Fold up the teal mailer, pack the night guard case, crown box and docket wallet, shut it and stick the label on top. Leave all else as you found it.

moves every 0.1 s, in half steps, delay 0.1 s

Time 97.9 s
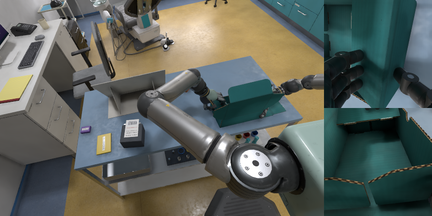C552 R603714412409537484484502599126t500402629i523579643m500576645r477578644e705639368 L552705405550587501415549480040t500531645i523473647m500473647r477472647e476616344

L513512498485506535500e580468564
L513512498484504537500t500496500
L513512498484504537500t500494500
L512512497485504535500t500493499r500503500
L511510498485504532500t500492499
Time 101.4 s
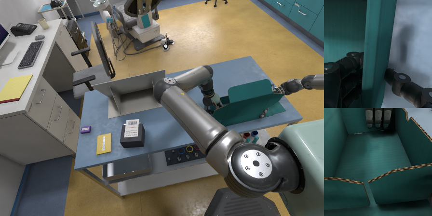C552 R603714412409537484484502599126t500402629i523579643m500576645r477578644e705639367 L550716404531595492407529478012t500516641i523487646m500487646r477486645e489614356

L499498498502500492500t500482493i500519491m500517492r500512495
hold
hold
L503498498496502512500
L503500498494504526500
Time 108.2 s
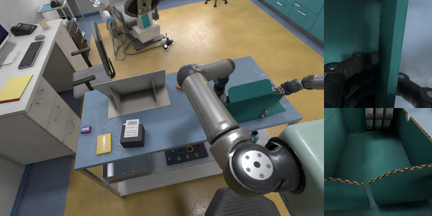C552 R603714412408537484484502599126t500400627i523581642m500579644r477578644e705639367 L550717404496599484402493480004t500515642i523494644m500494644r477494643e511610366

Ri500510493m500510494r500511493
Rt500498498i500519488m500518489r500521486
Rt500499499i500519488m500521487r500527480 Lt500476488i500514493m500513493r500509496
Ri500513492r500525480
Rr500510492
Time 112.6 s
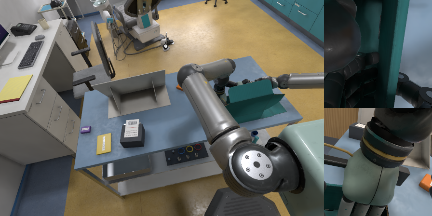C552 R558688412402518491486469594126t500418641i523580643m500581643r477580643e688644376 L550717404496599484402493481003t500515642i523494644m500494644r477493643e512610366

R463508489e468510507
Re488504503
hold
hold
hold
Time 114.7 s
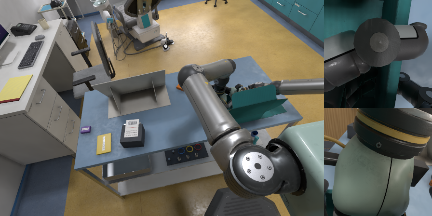C552 R551695410402516492488476596126t500421643i523580643m500581643r477580643e681650376 L550717404496599485402493480006t500517644i523494646m500493645r477490645e512610367

Lt500498500
Rt500493496
R513546501t500493496
Rt500493496
Rt500492496
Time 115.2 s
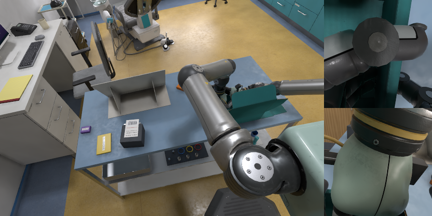C552 R551696411401515492489477597126t500420642i523580643m500581643r477580643e681651376 L550717404496599484402493480007t500517644i523494645m500493645r477489645e512611367

Lt500495498i500505498m500505498r500501500
R514546500t500491496 Lt500485493i500511494m500511495r500506497
R514548500t500491495 Lt500474486i500517491m500516491r500512494
R517550500 Lt500473485i500518490m500518491r500513494
Lt500473485i500519490m500518491
R517552500t500490494 Lr500510496
R518552502
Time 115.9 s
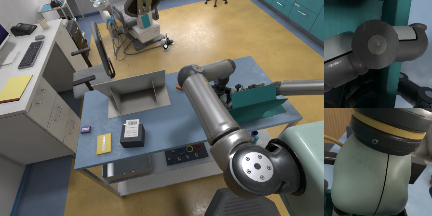C552 R551696411401515493489478597126t500420642i523580643m500581643r477580643e681651375 L550717404496599484402493480003t500515643i523494645m500494645r477493644e512611367

Rt500489494 Li500519490m500519490
hold
Rt500489493
R519552499t500489493
hold
Lr500509497
Rt500488493
hold
R519550499 Lt500475487i500518491m500517491r500507497
R519540499 Lt500481491i500515493m500514493r500504499
R518530498t500488492e502488506 Lt500486494i500512494m500511495r500501500
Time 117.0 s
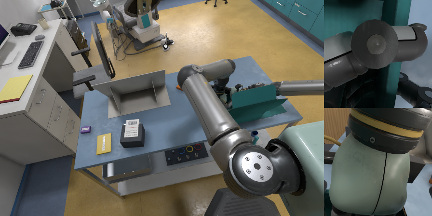C552 R551696411401515493490478597126t500419642i523580643m500581643r477580643e681651375 L550717404496599485402493480003t500515643i523494645m500494645r477493645e512611367

R516518499t500487492 Lt500490496i500510495m500509496r500498501
R514508500 Lt500492497i500509496m500508496r500497501
R514500500 Lt500494498i500508497m500507497r500497502
R512492497 Lt500495499i500508497m500507497r500497501
R509486496 Lt500497499i500506498m500505498r500501499
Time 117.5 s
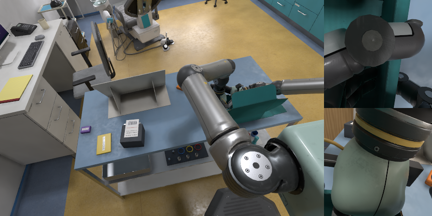C552 R551694411402517495491473596126t500416640i523580643m500581643r477580643e683649376 L550717404496599484402493480005t500515644i523494645m500493645r477490646e512610366

R502484496t500494496
R489490495t500501501 Li500505498m500504499
R484502494t500508505 Lt500496499i500504499
R488512496t500509506
R494518495t500508505 Lt500497499r500499500
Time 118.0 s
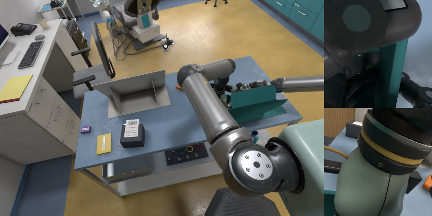C552 R551692411402518494488469594126t500410636i523580643m500581643r477580643e683647377 L550717404496599484402493480006t500517644i523495645m500494645r477491645e512610366

R499520496t500506503
R502526499t500505503 Lt500496499r500500501
R504530502t500504502
R505534504t500504502
R508536504
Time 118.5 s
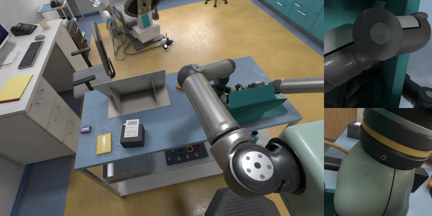C552 R550694410402517492487472595126t500417641i523580643m500581643r477580643e681649377 L550717404496599484402493480006t500518645i523495646m500494645r477490646e512610366

R509538503
R509542503
R511544505 L499500498
R513546505
R513548505
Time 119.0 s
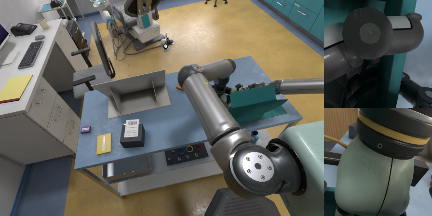C552 R551695410402516491487476596126t500419642i523580643m500581643r477580643e681650376 L550717404496599485402493480006t500517645i523495646m500494645r477491646e512610367

R512548507
R512548507
Rt500500501
Rt500499500
hold
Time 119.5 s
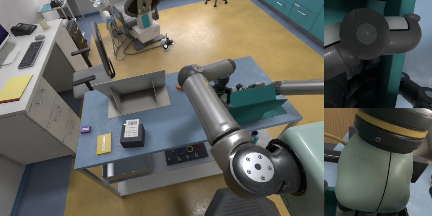C552 R551696410402515491488479597126t500420642i523580643m500581643r477580643e681651376 L550717404496599485402493480006t500517645i523495646m500493645r477491646e512611367

Rt500499499
R511542505 Lt500492498i500506498m500506498r500502499
R509532506t500498499e499492503 Lt500482492i500512494m500512494r500508496
R508518504t500498499 Lt500472485i500518491m500518491r500513494
R505504504t500498499 Lt500470483i500519489m500519490r500513494
R505492504t500498499 Lt500470483i500520489m500520490
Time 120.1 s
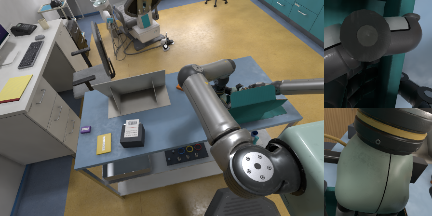C552 R551695410402516492488477597126t500419642i523580643m500581643r477580643e681649376 L550717404496599484402493480004t500516644i523495646m500494645r477493645e512610367

R507480503t500499499
R511472502 Lr500511495
R530466501
R555468506t500501500
R573470511e551468490
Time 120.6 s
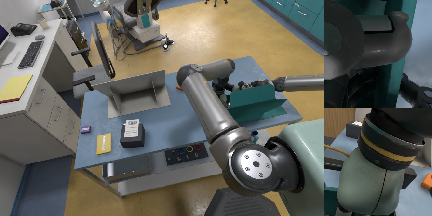C552 R555690412402518494488470595126t500417641i523580643m500581643r477580643e686645376 L550717404496599484402493480003t500515644i523496645m500495645r477493645e512610366

R574474513
R546484507 Lm500520489r500510496
hold
hold
hold
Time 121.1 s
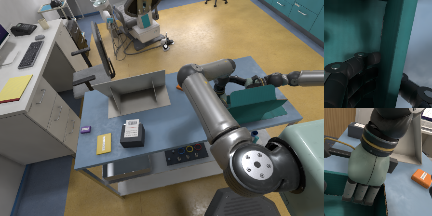C552 R569685414402518494488468594126t500418641i523580643m500581643r477580643e697639373 L550717404496599484402493480003t500515644i523496645m500495645r477493645e511610366

hold
hold
Li500520489r500509497
hold
L498500497
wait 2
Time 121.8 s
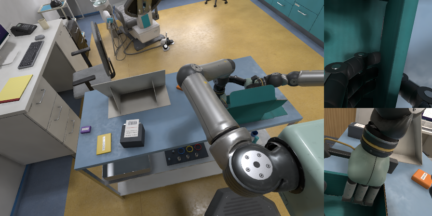C552 R569685414402518494488468594126t500418641i523580643m500581643r477580643e697639373 L550717404496599484402493480003t500515644i523496645m500495645r477492645e511610366

R543494502500502500500 Lt500477488i500515492m500516492r500506498
R588488508500504500500 Lt500492497i500505498m500506498r500502500
R606486510500504500500 Lt500501500i500499500m500499500r500499500
R603486510500502500500e557476463
R599486510500502500500e550476466 L501496497501500497500i500499500m500499500
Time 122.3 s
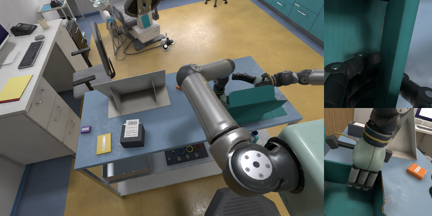C552 R584683416402518496490469594126t500418641i523580643m500581643r477580643e707637367 L550717404496599484402493480005t500517645i523495646m500494646r477492646e511610366

R594488511502502499500e544476468 L499490498501502494500t500500499i500499500m500499500r500499500
R579492506507498495500 L497482499502504492500t500502500i500497500m500497500r500497500
R568494504510492493500 L496472501502504489500t500507500i500490500m500490500r500490500
R553500503517486489500 L496464501503504483500t500512500i500483499m500485500r500487500
R539504500521484485500 L495458503504506481500t500513500i500481500m500483501r500485501
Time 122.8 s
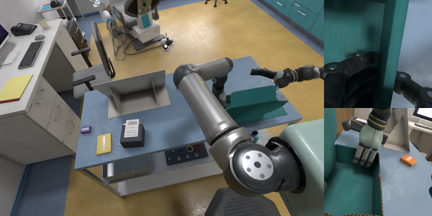C552 R606681418402520497490466593126t500418641i523580643m500581643r477580643e719630359 L550715404500599485402497482010t500519644i523492646m500491646r477490646e507608365

R530504499523482484500 L494452502505504475500t500513500i500483501m500485501r500486501
R529506500525480483500 L496444501504502471500t500512500i500486501m500486500r500487500
R528506498525478483500 L494442499504498471500t500512500i500488501m500487500r500487500e445486465
R527506496525478483500 L496444501501492470500t500512500i500488500m500488500r500488500e446490464
R528508498524480481500 L499456503499482477500t500508500
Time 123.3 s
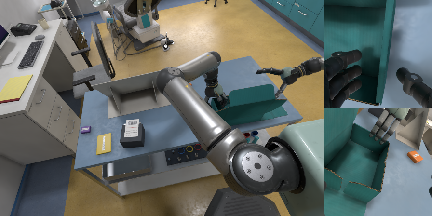C552 R617683419407535487470450581126t500418641i523580643m500581643r477580643e718621361 L550702405522597489403520486048t500535645i523469646m500470646r477470646e492604356

R528508498525480480500 L502470506496474483500t500504500
R529506497526480482500e483454514 L506486508493470490500t500501500
R529506497525480483500 L505494511491466494500t500499500
R529506497525480483500 L505496511492464496500
R529506497524478481500e486472512 L505494511492464496500
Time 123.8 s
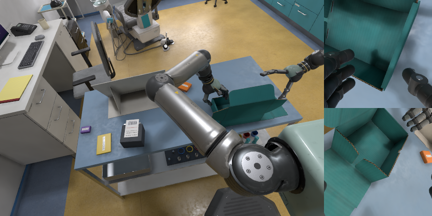C552 R626686418419555481445439558126t500418641i523580643m500581643r477580643e715609364 L552693408540592493414534462066t500544645i523460646m500460647r477460647e485606351

R528506495524478481500e487484509 L507494510491464497500
R527506496526480482500e489484505 L507496510491464497500
R527506496525480483500e493484505 L507494510492464496500
R528508495524480481500e495488503 L508494512492464496500
R528508495525480483500e496492501 L505496511492464496500
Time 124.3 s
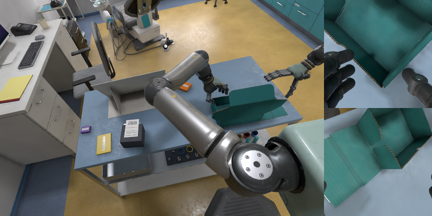C552 R633688418431570481428439533126t500418641i523580643m500581643r477580643e714604364 L553692411543590499431532435065t500543645i523460646m500460647r477460647e483609350

R528506495525480483500e499494498 L506494513492464496500
R528506495525480483500e499496498 L507494510491464497500
R528506495525480483500e501498497 L507494510491464497500
R528508495524480481500e507494495 L507494510492464496500
R525508495522482483500 L510494510492466496500
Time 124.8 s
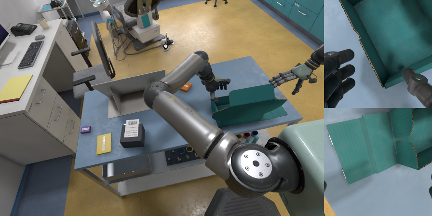C552 R643691417448585489415448502126t500418641i523580643m500581643r477580643e716602362 L555691415545589507462527411065t500543645i523459646m500460647r477460647e482613349

R515502497515488490500 L520496508492470496500
L539496507495476496500
L567498503497486499500
L584498499500494500500
R501500497 L561498497
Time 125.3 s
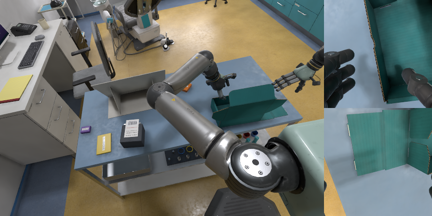C552 R646693417456590494411456488126t500418641i523580643m500581643r477580643e717601361 L565690418545588513486522403065t500543645i523459646m500460647r477460647e485615352

L519498496500500500500
hold
hold
hold
L499498498
